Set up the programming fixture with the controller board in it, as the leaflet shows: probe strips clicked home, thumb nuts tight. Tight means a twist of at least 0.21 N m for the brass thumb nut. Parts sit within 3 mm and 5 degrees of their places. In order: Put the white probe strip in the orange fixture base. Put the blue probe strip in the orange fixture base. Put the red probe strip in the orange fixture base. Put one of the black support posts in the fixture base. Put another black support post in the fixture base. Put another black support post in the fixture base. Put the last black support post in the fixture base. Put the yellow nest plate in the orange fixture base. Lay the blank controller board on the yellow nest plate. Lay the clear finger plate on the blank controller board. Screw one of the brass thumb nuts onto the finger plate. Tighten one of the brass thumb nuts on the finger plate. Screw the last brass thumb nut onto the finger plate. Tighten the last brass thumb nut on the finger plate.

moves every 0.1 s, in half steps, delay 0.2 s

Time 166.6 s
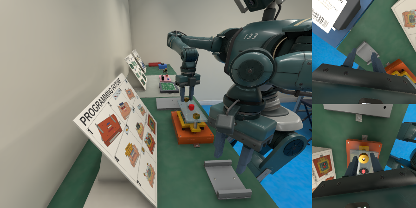C524 R535575425500600500584500555036e527505499 L540570318500600500446500584045e606515281

R500500500501396501500
R500500500501400501500e499498496
R500500500500416500500
R500500500500440500500
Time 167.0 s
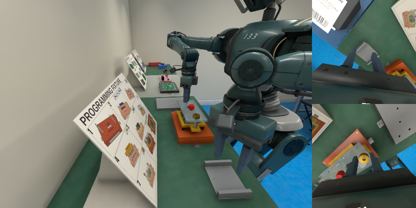C524 R535575425499600500521500598036e527506499 L540570318500600500446500584045e606515281

R500500500500468500500
R500500500500488500500
hold
hold
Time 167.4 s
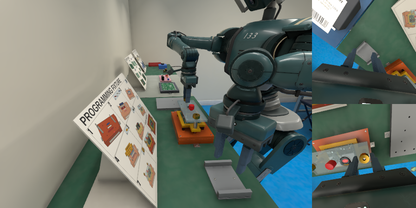C524 R535575425499600500492500600036e527506499 L540570318500600500446500584045e606515281

R500500500500522500464
R500500500500546500500
R500500500500572500500e500496497
R500500500500590500500
